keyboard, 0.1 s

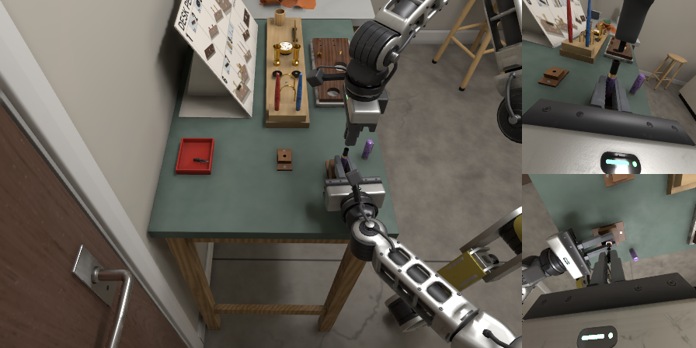R 172 562 506, 0 100 0, 2 0 100, 7. L 171 645 508, -6 17 98, 100 0 6, 13. Base. Camera 1553, -1 80 59, 100 1 0

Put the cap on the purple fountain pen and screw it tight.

R> f3 x7 L> x12
